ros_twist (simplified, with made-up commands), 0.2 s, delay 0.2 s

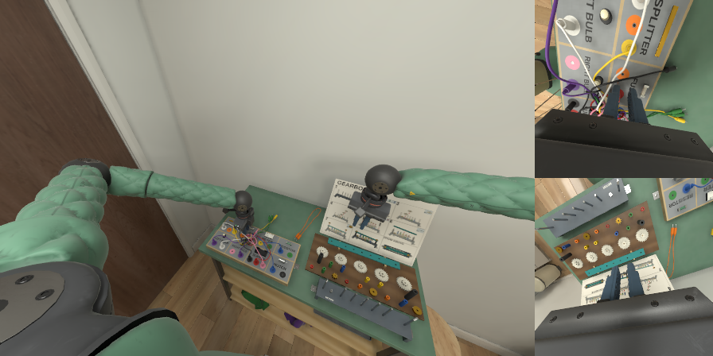R 631 -132 296, 1 0 -100, 23 97 0, 14. L 593 322 75, 0 0 -100, 100 -6 0, 16. Camera 145 33 831, 72 28 -63, 36 -93 0

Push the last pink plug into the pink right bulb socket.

right_twist: {linear: {x: -0.002, y: -0.002, z: 0.001}, angular: {x: 0.00, y: 0.00, z: 0.00}}
right_gripper: {position: 0.014}
left_twist: {linear: {x: -0.030, y: -0.003, z: -0.012}, angular: {x: 0.00, y: 0.00, z: 0.00}}
left_gripper: {position: 0.016}
